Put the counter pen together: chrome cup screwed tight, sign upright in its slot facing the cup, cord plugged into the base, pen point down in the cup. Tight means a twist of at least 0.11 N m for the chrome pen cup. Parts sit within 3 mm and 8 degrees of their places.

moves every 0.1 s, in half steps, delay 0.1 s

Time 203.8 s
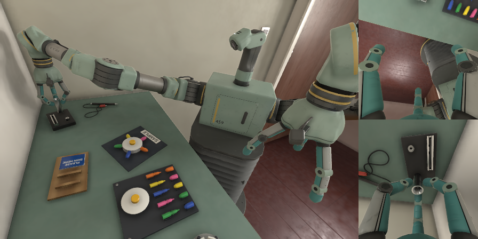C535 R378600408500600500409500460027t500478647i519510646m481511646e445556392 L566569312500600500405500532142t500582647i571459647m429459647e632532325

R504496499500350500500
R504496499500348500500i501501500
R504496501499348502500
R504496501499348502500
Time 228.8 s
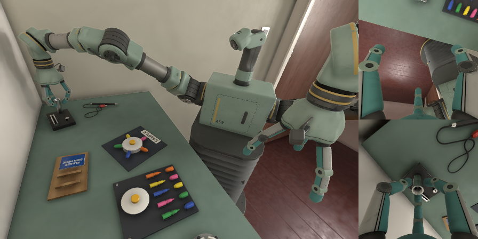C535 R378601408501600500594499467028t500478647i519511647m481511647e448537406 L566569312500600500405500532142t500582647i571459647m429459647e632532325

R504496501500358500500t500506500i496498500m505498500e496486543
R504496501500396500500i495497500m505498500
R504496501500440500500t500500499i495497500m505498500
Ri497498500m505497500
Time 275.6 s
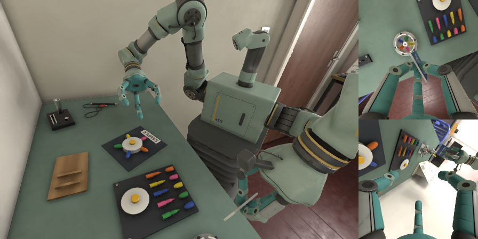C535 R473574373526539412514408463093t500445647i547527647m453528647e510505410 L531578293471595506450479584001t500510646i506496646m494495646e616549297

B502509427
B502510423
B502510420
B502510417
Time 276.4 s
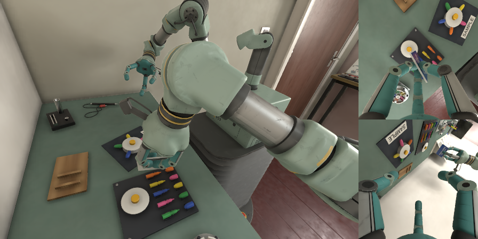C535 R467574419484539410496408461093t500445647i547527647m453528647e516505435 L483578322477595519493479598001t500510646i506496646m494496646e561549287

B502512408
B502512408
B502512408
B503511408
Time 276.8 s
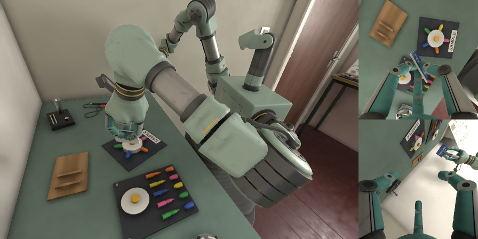C535 R473574442464539416487408463093t500445647i547527647m453528647e525505447 L466578343482595523516479597001t500510646i506496646m494496646e531549293

B503511408
B502512409
B502512411
B502511413
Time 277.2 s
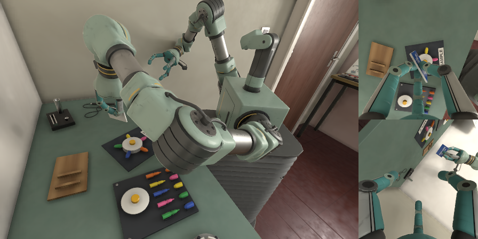C535 R484574465443539428478408467093t500445647i547527647m453528647e536505457 L453578371488595527540479589001t500510646i506496646m494496646e502549306

B502511415
B502510417
B502510420
B502509424
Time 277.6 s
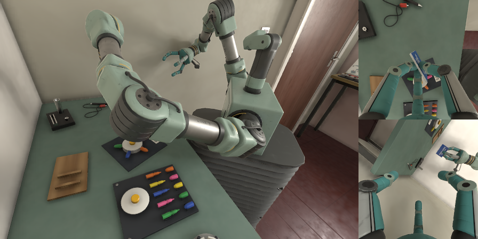C535 R500574482428539443471408473093t500445647i547527647m453528647e549505462 L447578399495595529559479578001t500510646i506496646m494496646e480549324

B501510428
B501509432
B501508435
B502507440
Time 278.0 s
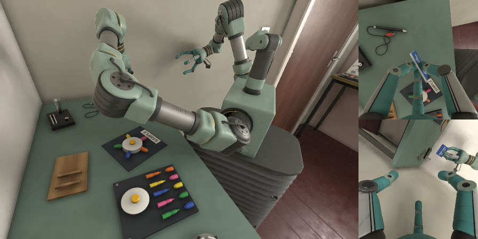C535 R516574494418539458466408480093t500445647i547527647m453528647e560505465 L448578422501595530573479565001t500510646i506496646m494496646e466549342

B502507445
B501507450
B500506455
B500505461
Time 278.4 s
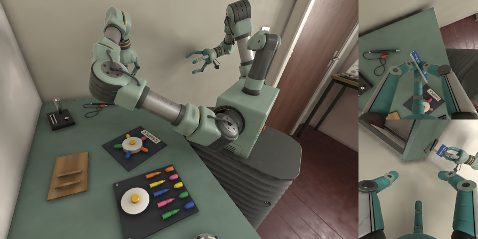C535 R529574501413539470464408485093t500445647i547527647m453528647e568505465 L451578439505595529582479553001t500510646i506496646m494496646e457549358

B501504467
B501504472
B501503478
B500502484
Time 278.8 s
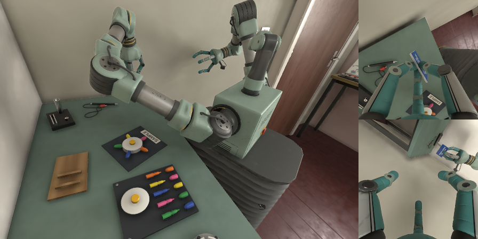C535 R536574504411539478462408488093t500445647i547527647m453528647e573505465 L454578449507595529586479546001t500510646i506496646m494496646e453549367

B500501491
hold
hold
hold
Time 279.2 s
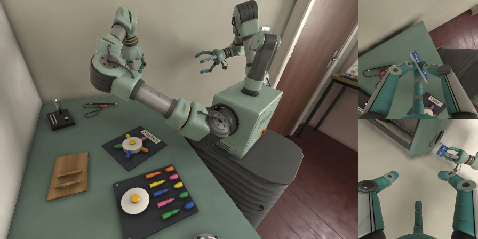C535 R538574504410539479462408488093t500445647i547527647m453528647e574505465 L455578451508595529587479545001t500510646i506496646m494496646e453549369

hold
E507500
E526500
E554500
E586500
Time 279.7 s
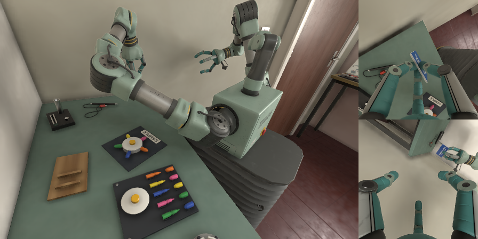C535 R538574504410539479462408488093t500445647i547527647m453528647e574505465 L455578451508595529587479545001t500510646i506496646m494496646e453549369

E616500
E641500
E659500
Li487510490m513510490 E670500
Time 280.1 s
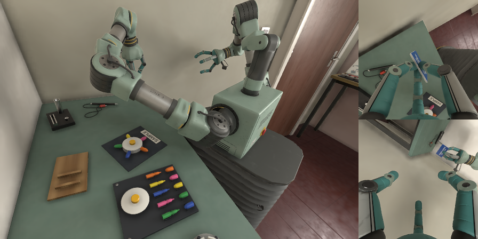C535 R538574504410539479462408488093t500445647i547527647m453528647e574505465 L455578451508595529587479545001t500510646i506496646m494496646e453549369

Lt500486493i488510491m513511490 E673500
Li489510491m512511490 E668500
E654500
Lt500486492 E632500
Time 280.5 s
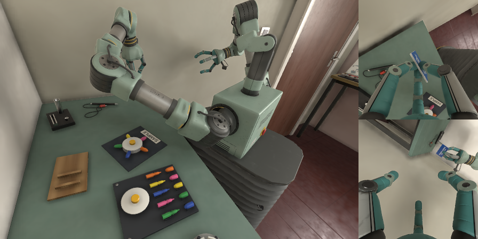C535 R538574504410539479462408488093t500445647i547527647m453528647e574505465 L455578451508595529587479545001t500511647i506496646m494496645e453549369

E604500
Lm511510490 E571500
Li489509491
Li490509491
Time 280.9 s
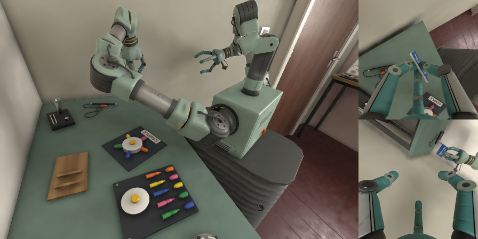C535 R538574504410539479462408488093t500445647i547527647m453528647e574505465 L455578451508595529587479545001t500510646i506496646m494496645e453549369

Lt500487493i488509490m511509491
Li489510490
hold
hold
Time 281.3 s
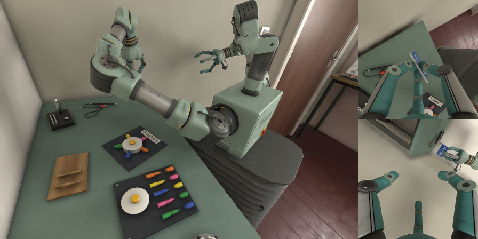C535 R538574504410539479462408488093t500445647i547527647m453528647e574505465 L455578451508595529587479545001t500510646i506495645m494495645e453549369

hold
L488502488500498502500
Re484508504 L471506473i488510491m512510491
L445512453498494504500i487510491
Re476512503 L424518436498494506500
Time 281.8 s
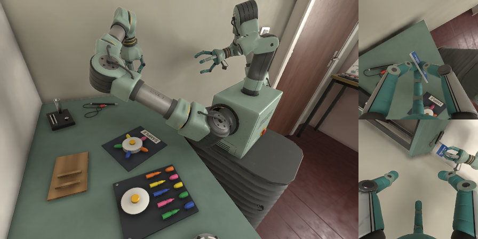C535 R538574504410539479462408488093t500445647i547527647m453528647e573506465 L452579449507596529587480546001t500510646i506495645m494495644e452550366

L406524421496490508500m513510491
L398526415496490508500
L394526411496490508500i486510491
L392526411498490508500
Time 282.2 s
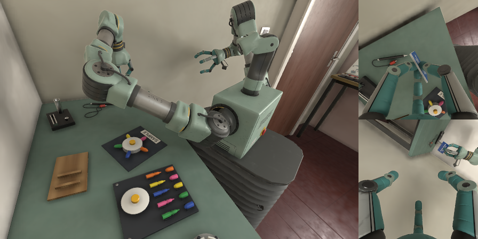C535 R538574504411539479462408488093t500445647i547527647m453528647e571507465 L437583437502596527585484550001t500510646i506495645m494495645e451552356

L392528409498490508500m514510491
R502498500 L392528409496490510500
L392528411496490510500
L392526411496490510500
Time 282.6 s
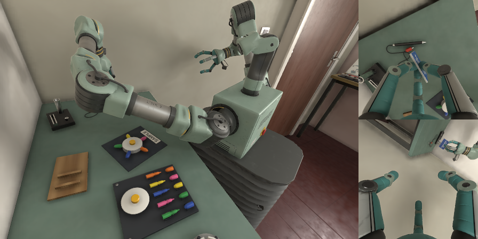C535 R538574504410539479462408488093t500445647i547527647m453528647e571507465 L419587422497597526583488555001t500510646i506495646m494495645e450556347

L392526411496490508500
L392528411496490508500
L392528411496490508500
R502500500 L394528413496490510500
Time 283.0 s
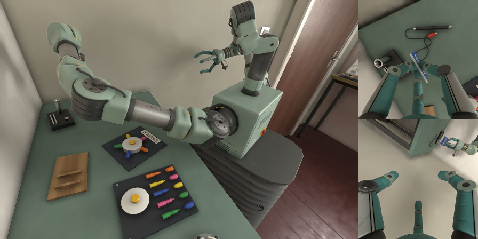C535 R538574504411539479462408488093t500445647i547527647m453528647e571507465 L401592408492597524580492559001t500510646i506495646m494495645e450558343

L402526417496490510500
L410522424496490510500
L430516440
L449510457498494506500
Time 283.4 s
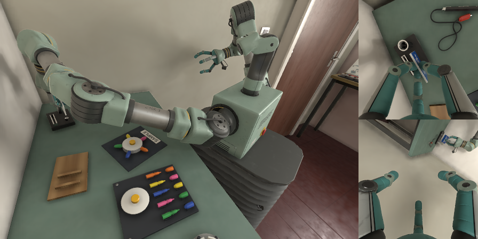C535 R538574504411539479462408488093t500445647i547527647m453528647e571507465 L385597395486597521577497564001t500510646i506495646m494495645e449560345

L473504475
L488500488
L498498494
hold
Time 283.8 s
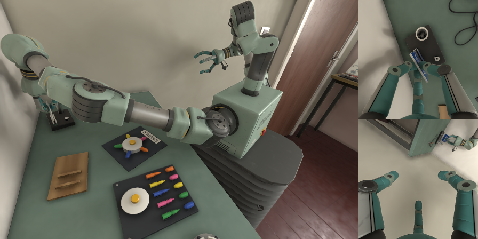C535 R538574504411539479462408488093t500445647i547527647m453528647e571507465 L379598391484597520576499565001t500510646i506495646m494495645e449560346

Li485510489
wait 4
R504498500 L506494502
hold
hold
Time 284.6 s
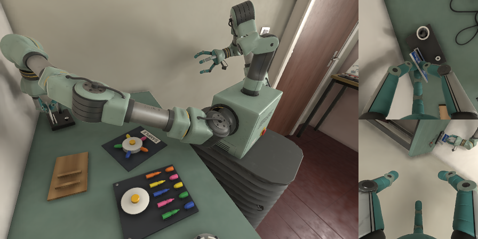C535 R538574504411539479462408488093t500445647i547527647m453528647e571507465 L379598391484597520576499565001t500510646i506495646m494495645e449560346

hold
hold
L504500500506502502500
L506504498512504502500
R504498500 L506508498516504504500
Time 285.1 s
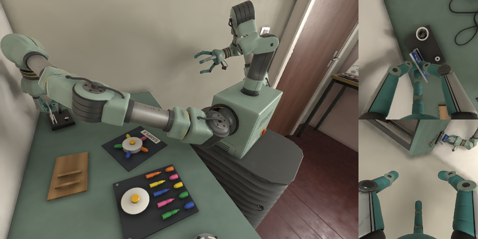C535 R538574504411539479462408488093t500445647i547527647m453528647e571507465 L380599391483596524577497564001t500510646i506495646m494495645e449561344

R504498500 L506508498516504502500
L506508500512502502500
L506508500
L506508500
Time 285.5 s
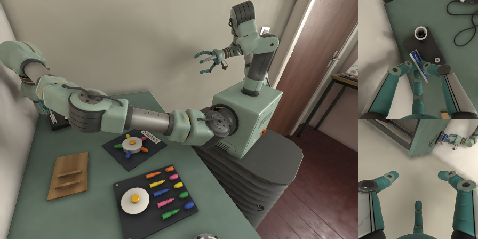C535 R538574504410539479462408488093t500445647i547527647m453528647e571507465 L380600391483594530577494563001t500510646i506495646m494495645e449564339

L506508498
L506506496
L506504494
L506502498496500496500
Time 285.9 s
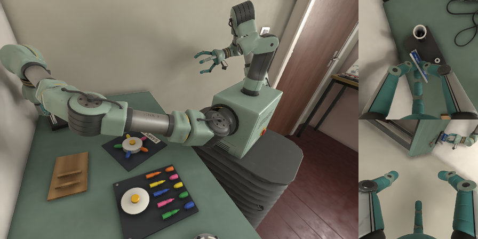C535 R538574504411539479462408488093t500445647i547527647m453528647e571507465 L380602390483594530577494563001t500510646i506495646m494495645e449565338

L502502502492500494500
L500502506490500492500
L500504506490500494500
L500504504
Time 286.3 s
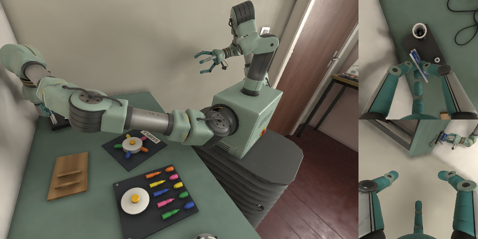C535 R538574504410539479462408488093t500445647i547527647m453528647e571507465 L380603391486596526577494563001t500510646i506495646m494495645e449564342

L502504502496500496500
L502502502
L502500502498500498500
hold
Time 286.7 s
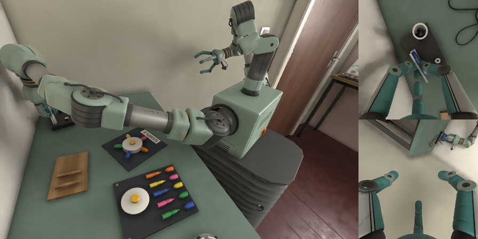C535 R538574504411539479462408488093t500445647i547527647m453528647e571507465 L380604391488596524577494563001t500510646i506495646m494495645e448564345

hold
hold
Lt500490495i489507493m511507493
Lt500497499i496503498m504503498
Lt500501500i501500500m499500500
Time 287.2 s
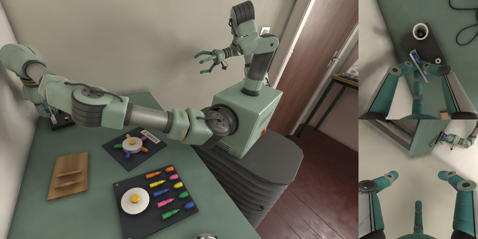C535 R538574504411539479462408488093t500445647i547527647m453528647e571507465 L380604391488596524577494564001t500510646i506495646m494495645e448564345

Lt500502500i502499500m498499500
Lt500503499i503499499m497499499
Lt500503499i503498499m496498499
Lt500507500i507496501m492496501
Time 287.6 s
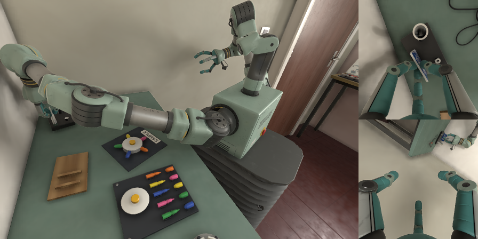C535 R538574504410539479462408488093t500445647i547527647m453528647e571507465 L380604391488596524577494564008t500514646i509494645m491494645e448564345

Lt500505500i507497501
hold
Li503499500
hold
